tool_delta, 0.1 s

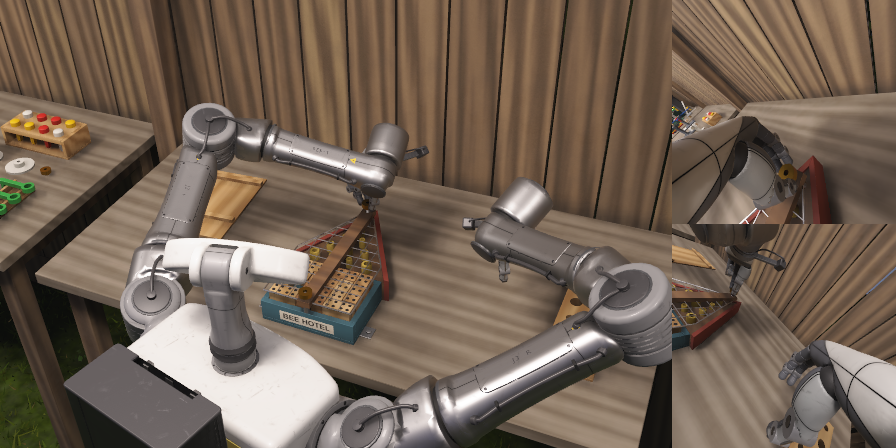R 264 1014 1227, 0 100 0, 11 0 99, 60, tips 12 13 134, 26 89 136, 7 89 135, -11 43 71. L 24 1073 1518, 0 100 0, 47 0 -88, 18, tips 16 -34 134, 25 -68 135, 7 -68 134, -11 -47 60. Base. Camera 1188, -3 60 80, 100 4 0

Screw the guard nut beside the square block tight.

R500500500500500500499t500500500i500500500m500500500r500500500 L499500504499500501485t495468486i497520492m500513494r500501500 B500500500
